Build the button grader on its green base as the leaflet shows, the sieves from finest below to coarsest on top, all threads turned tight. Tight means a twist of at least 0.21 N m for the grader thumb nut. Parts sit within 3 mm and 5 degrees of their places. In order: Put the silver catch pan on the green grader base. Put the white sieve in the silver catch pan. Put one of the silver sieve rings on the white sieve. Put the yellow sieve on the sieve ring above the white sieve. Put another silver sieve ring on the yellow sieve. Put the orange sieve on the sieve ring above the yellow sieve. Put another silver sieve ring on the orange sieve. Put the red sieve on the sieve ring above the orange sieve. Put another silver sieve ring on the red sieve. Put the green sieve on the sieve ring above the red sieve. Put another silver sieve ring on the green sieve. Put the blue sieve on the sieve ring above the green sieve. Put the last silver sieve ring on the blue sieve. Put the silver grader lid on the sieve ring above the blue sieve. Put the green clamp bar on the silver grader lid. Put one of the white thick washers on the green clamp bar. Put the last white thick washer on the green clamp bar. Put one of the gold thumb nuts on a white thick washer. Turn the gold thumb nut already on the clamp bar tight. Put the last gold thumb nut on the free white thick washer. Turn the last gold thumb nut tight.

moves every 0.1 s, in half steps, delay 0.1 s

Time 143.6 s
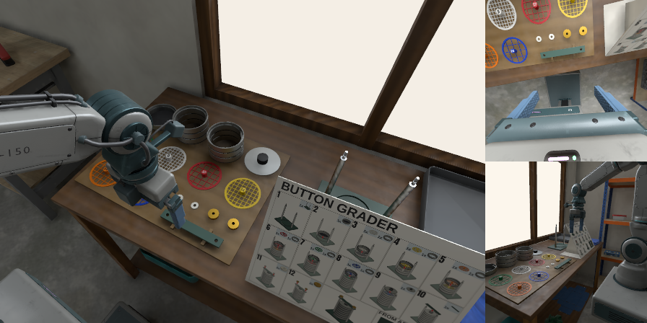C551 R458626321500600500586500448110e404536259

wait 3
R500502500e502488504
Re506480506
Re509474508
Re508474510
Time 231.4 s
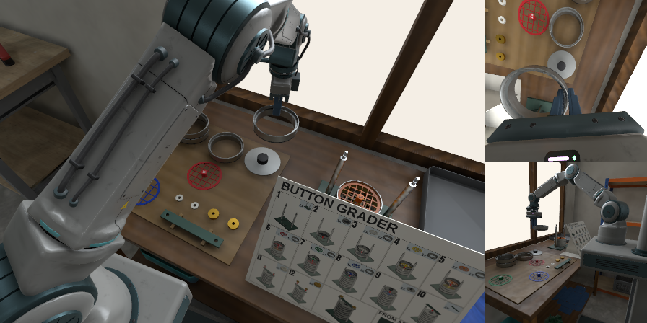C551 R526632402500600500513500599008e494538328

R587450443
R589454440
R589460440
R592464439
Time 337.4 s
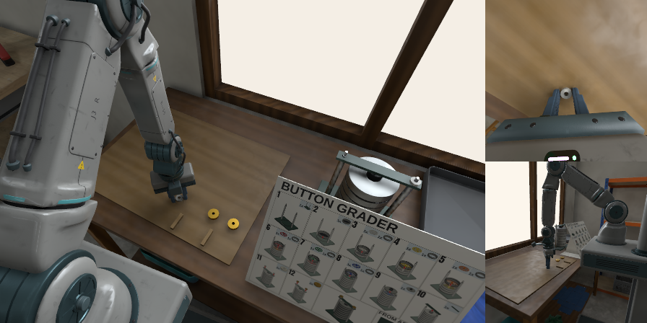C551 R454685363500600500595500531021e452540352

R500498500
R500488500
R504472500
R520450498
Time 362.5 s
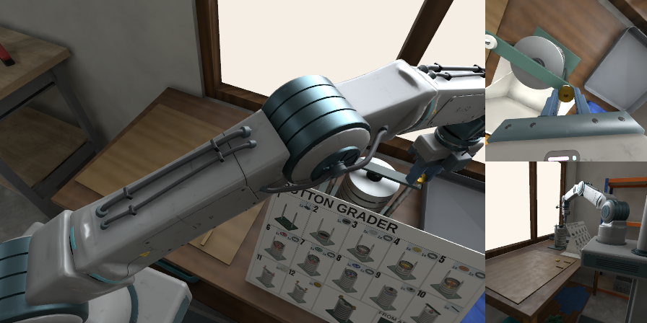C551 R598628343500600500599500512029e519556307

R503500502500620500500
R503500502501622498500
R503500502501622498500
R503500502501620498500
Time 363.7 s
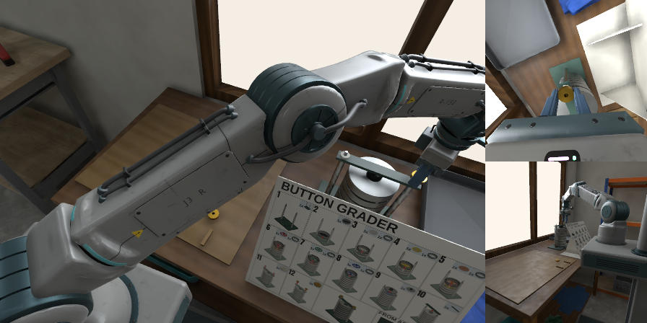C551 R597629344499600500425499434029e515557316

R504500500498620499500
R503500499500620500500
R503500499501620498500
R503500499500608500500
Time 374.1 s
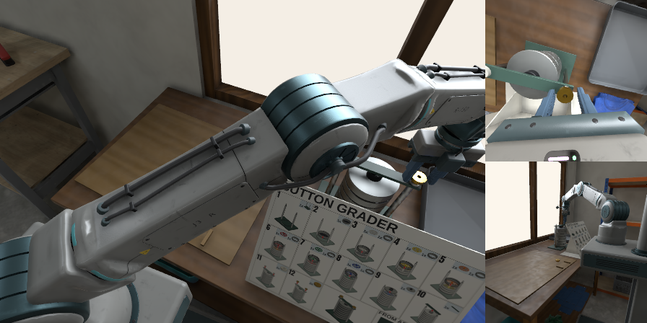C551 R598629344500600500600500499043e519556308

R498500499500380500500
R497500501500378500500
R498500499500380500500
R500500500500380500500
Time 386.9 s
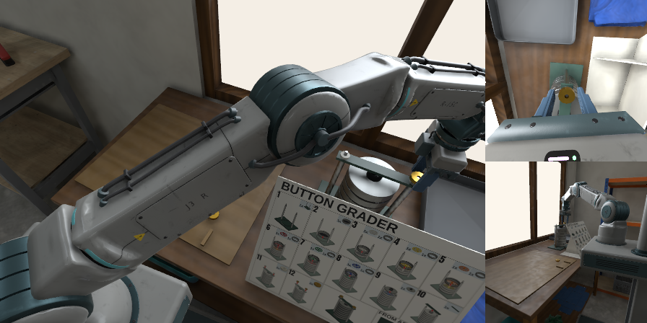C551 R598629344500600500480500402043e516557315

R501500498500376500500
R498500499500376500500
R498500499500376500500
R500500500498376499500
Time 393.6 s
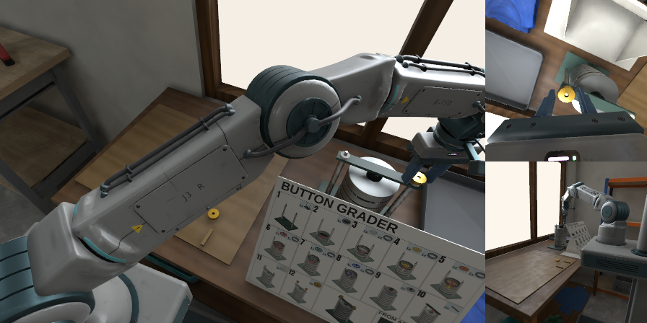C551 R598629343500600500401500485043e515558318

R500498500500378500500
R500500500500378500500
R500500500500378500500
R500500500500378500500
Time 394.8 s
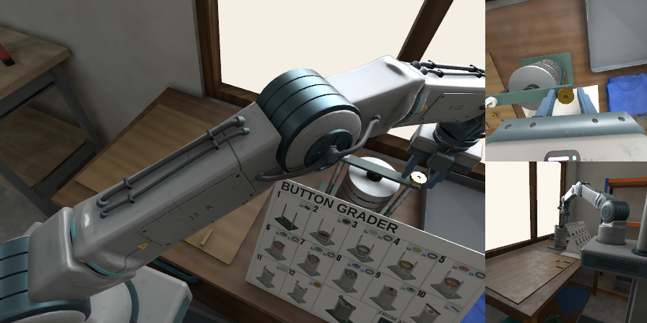C551 R598629344500600500591500459043e518556310

R500500500500378500500
R500500500500378500500
R501500498500378500500
R500500500500382500500
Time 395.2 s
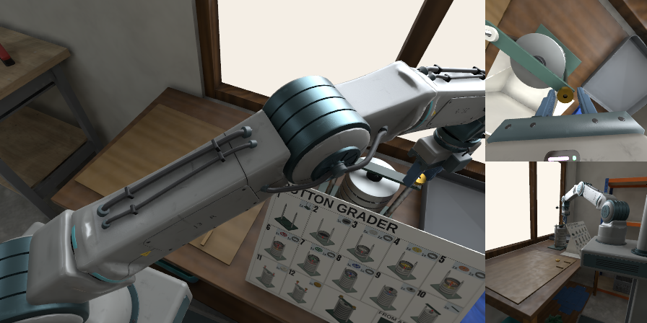C551 R598629344500600500591500542043e519556307

R500500500500402500500
R500500500500428500485
R498500499500460500500
hold
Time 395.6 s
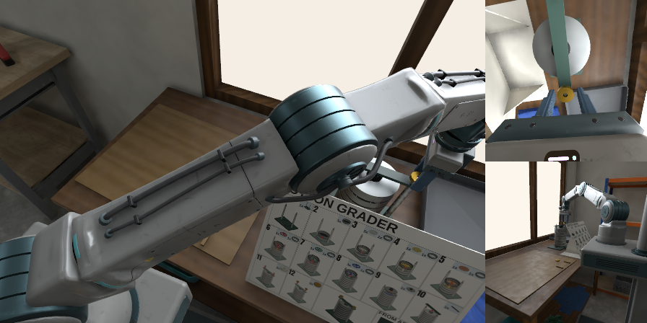C551 R598629343499600500543500590043e521557304

hold
hold
hold
hold
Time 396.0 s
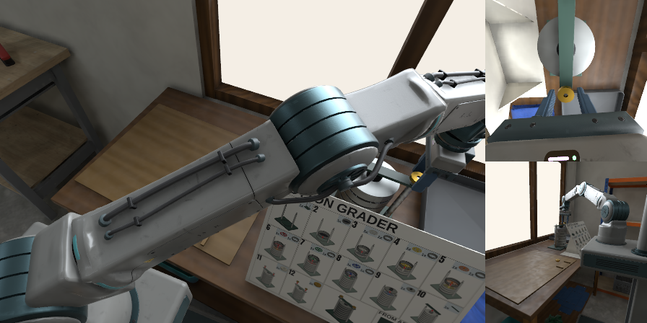C551 R598629343499600500537500593032e521557304

hold
R502500501501502498493
R502500501501520498500
R502500501500546500490
R499500502500576500500
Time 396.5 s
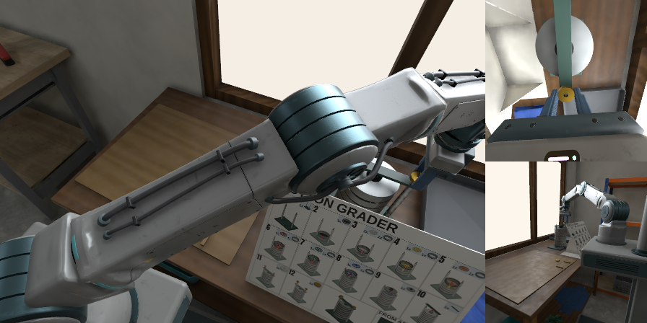C551 R598629343500600500545500589031e521557304

R498500503500598500490
R500500504500610500500
R501500503500614500490
R502500504501614498490
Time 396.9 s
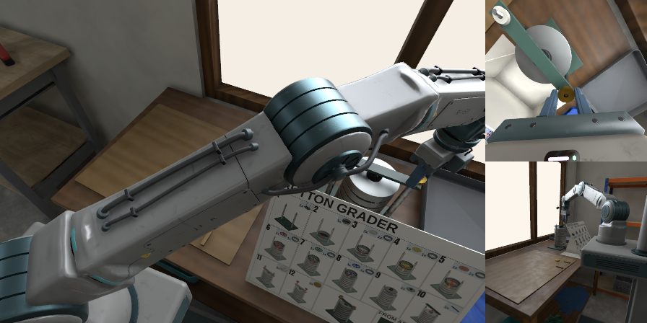C551 R598629343500600500591500541032e520556307

R503498502501614498490
R503498502501614498490
R503498499500614500490
R501498498500614500490
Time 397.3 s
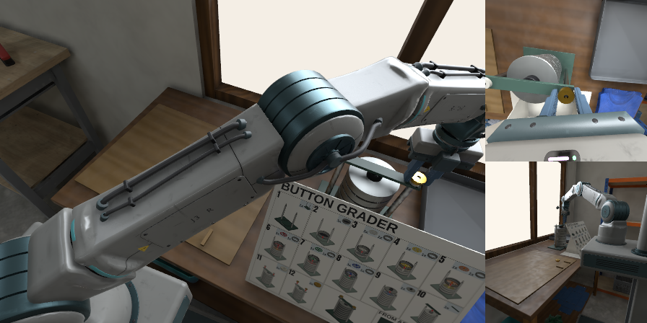C551 R598629344500600500594500465031e518556310

R500498500500614500490
R502500501501614498500
R500500500501610498490
R500500500500592500490
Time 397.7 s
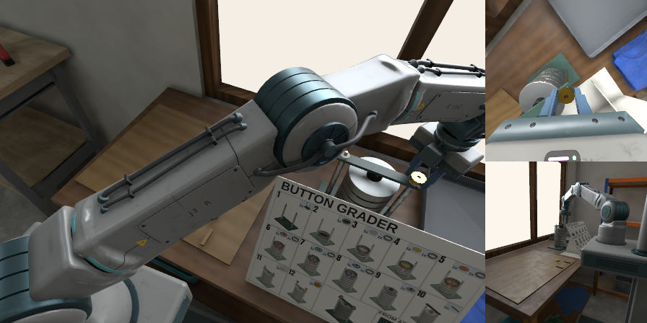C551 R598629343500600500541500409031e517556312

R500500500500568500490
R500500500500538500490
R499500502500516500490
R499500502500504500490
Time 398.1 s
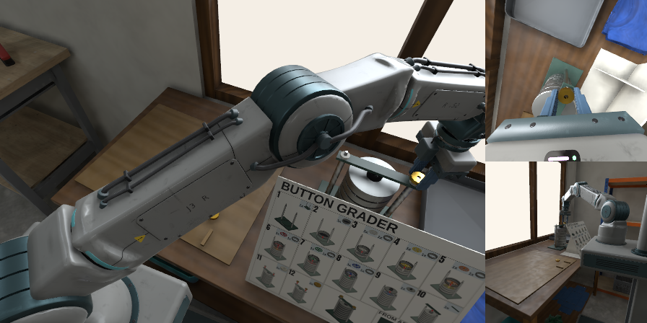C551 R598629343500600500502500400030e516557314

hold
hold
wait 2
R499500502500500500513
hold
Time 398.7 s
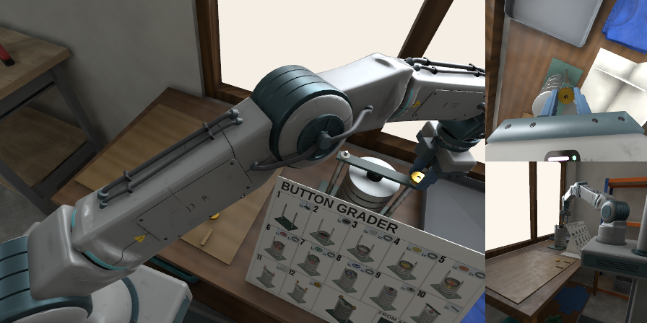C551 R598629343500600500502500400030e516557314

hold
hold
R501500498500488500500
R501500498500464500500
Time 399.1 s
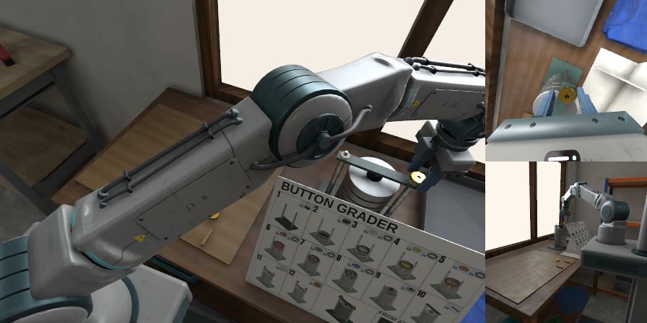C551 R598629344500600500502500400043e516557314

R500500500500430500500
R500498500500400500500
R500498500500380500500
R501500498500374500500
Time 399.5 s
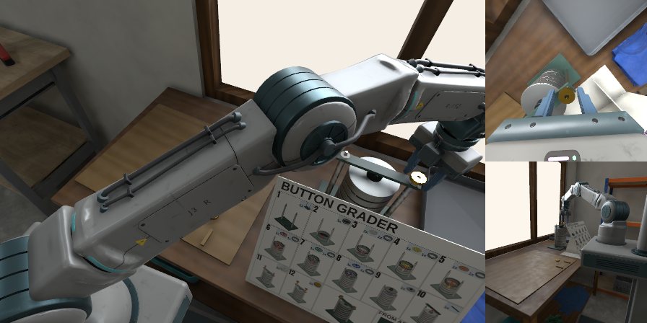C551 R598629344500600500553500415043e517557312

R500500500500372500500
R498500499500372500500
R498500499500372500500
R501500498499372497500
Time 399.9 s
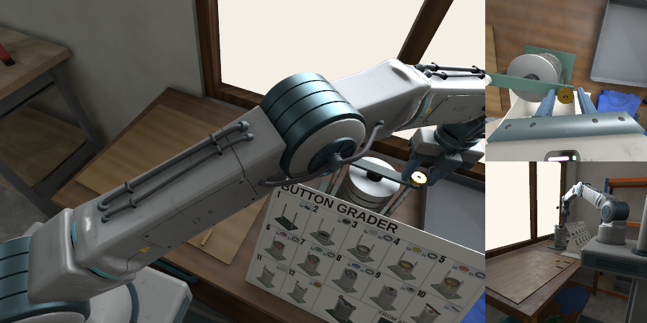C551 R598629344500600500599500489043e519556309

R500500500501372498500
R500500500500372500500
R500500500500374500500
R500500500500374500500
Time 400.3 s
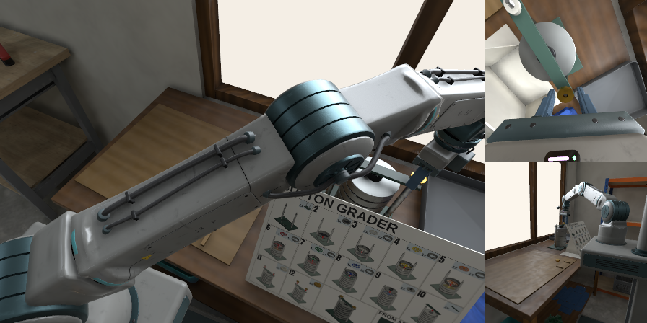C551 R598629343500600500570500571043e520556306

R498500499500386500500
R500500500500408500500
R500500500500442500485
R499500502500474500500
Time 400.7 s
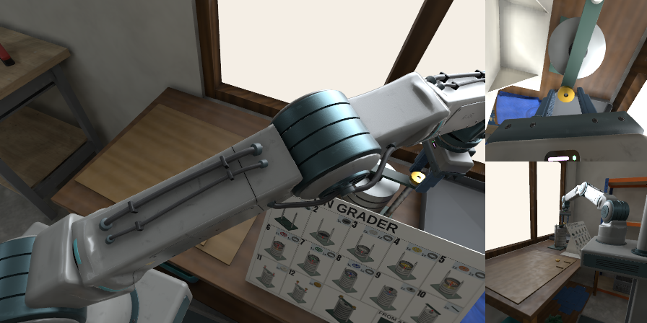C551 R598629343500600500505500600043e521557303

hold
hold
R500498500500512500493
R500498500500532500500
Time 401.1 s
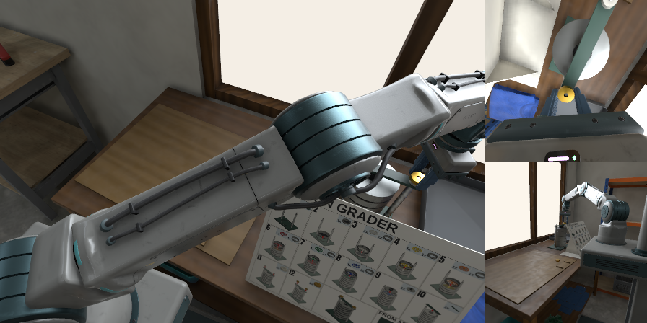C551 R598629343500600500499500600031e521558303

R500500500500562500490
R499500502500588500500
R499500502500606500500
R499500502500612500500
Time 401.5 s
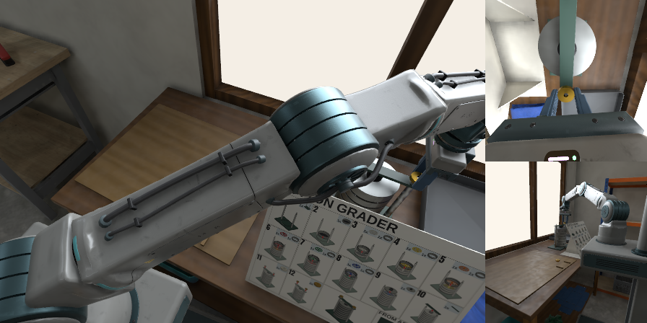C551 R598629343500600500545500589031e521557304

R501500503500612500490
R501498503501614498490
R501498503501614498490
R502498504500614500490
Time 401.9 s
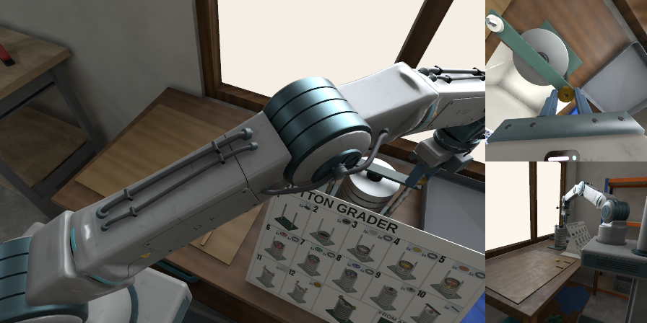C551 R598629343500600500595500532031e519556307

R502498504500612500490
R502500501501614498469
R503500499501614498500
R501500498500614500500
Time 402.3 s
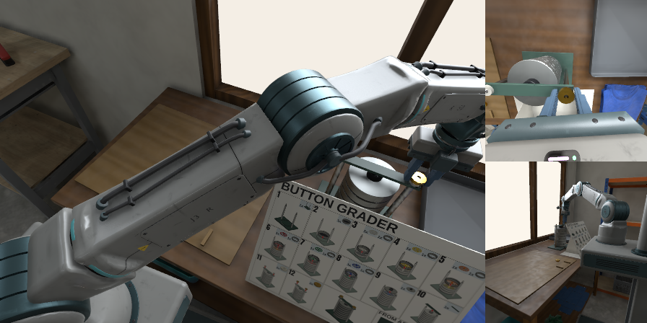C551 R598629344501600500590500455031e518556310

R500500500500600500500
R500498500500580500500
R500498500500554500500
hold
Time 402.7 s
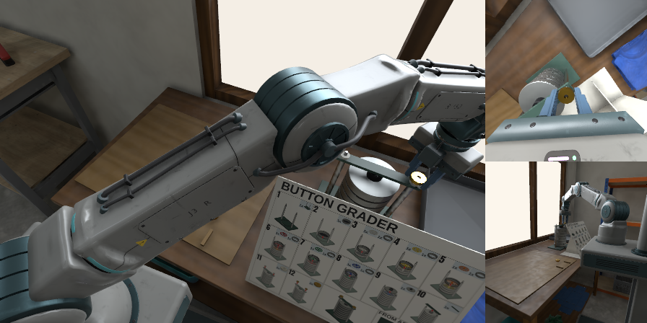C551 R598629343500600500546500411032e517556312

R500500500500508500500
hold
hold
R500500500500522500500
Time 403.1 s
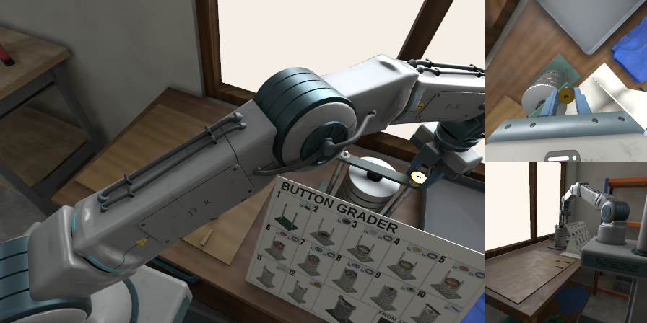C551 R598629343500600500539500408031e517557312

R500500500500548500500
R499500502500576500500
R499500502500596500500
R497500501500610500500
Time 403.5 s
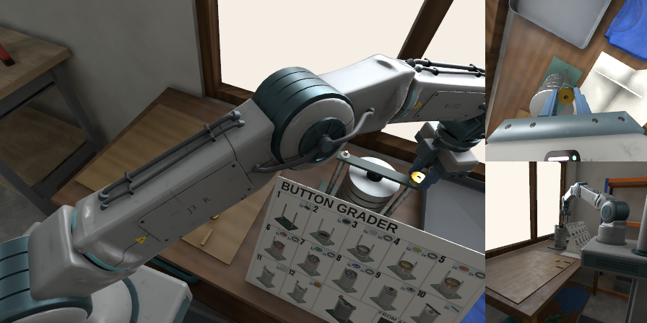C551 R598629343500600500503500400031e517557313

R499500502500614500500
R499500502500614500500
R501500503501614498500
R500500504501614498500
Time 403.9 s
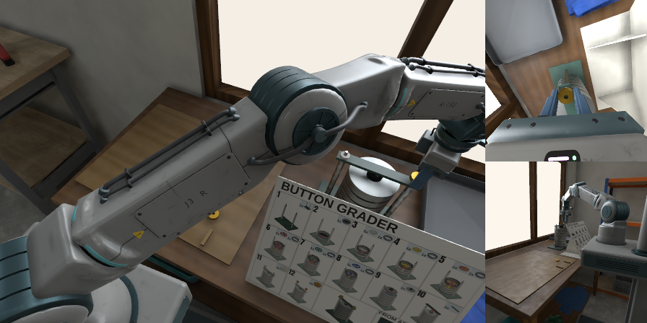C551 R598629343500600499432499427031e516558316

R500498504500614500500
R502498504500614500500
R503498502501614498500
R502500501501612498500
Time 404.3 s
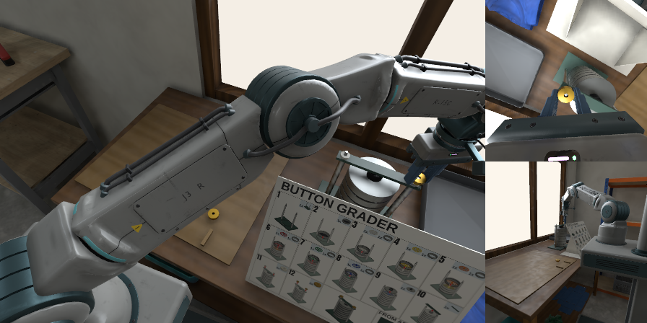C551 R598629344499600499400499497031e515559319

R502500501500610500500
R500500500500592500500
R500500500501568498500
R498500499501538498500
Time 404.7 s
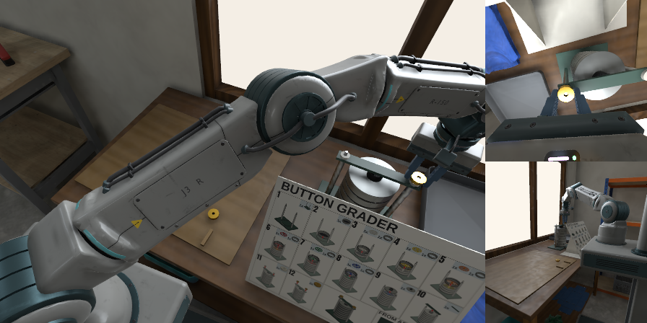C551 R598629344499600500421500561030e514560321

hold
hold
hold
R500500500500502500516
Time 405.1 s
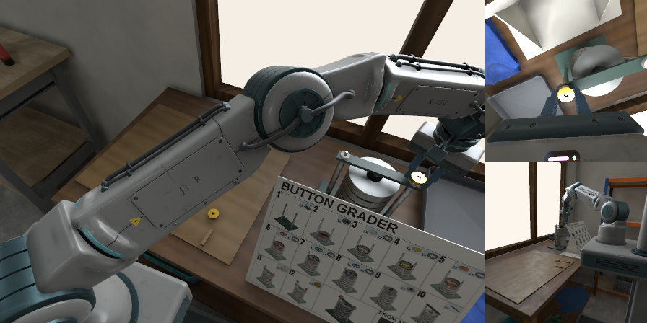C551 R598629343500600500428500569030e514559321

hold
hold
hold
R500492500
R498480499
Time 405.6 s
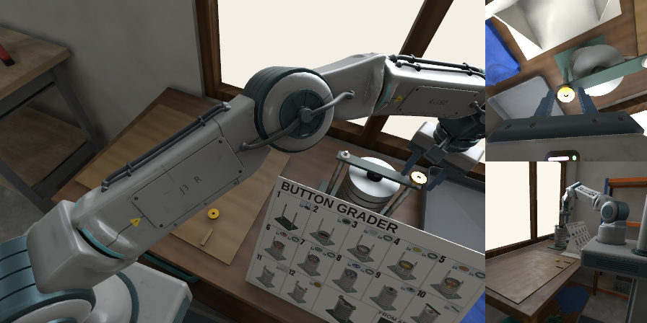C551 R598629343500600500428500570046e514560321

R491462499500494500500
R478444501500484500500
R463446503500474500500
R450466504500468500500
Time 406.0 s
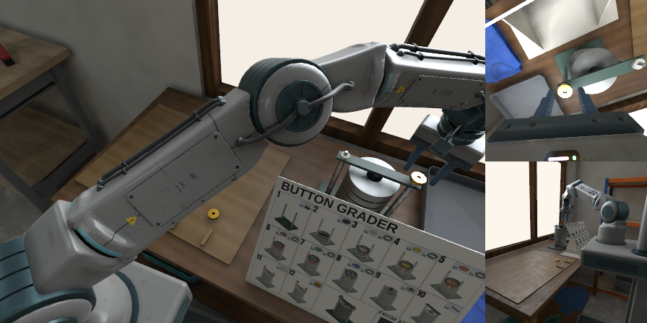C551 R596623343500600500425500566046e512555321

R444488503499462502500
R443496505499460502500
R443496505500460500500
R441494504500460500500e450450509
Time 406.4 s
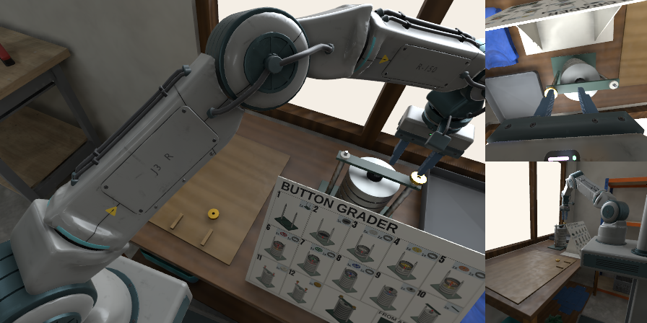C551 R586618344500600500411500545046e502543323

R442494502498460499500e452454505
R441496504498460499500
R441496504499460502503
R442496502499460502500
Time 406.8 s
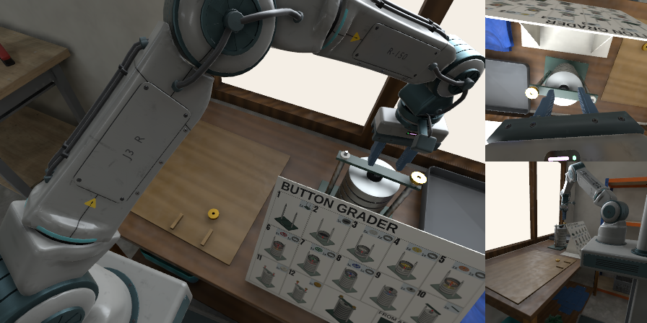C551 R574618345501600500402501518046e492533324

R443496505500460500500
R443496505500460500500
R441496504500460500500
R442496502499460502500
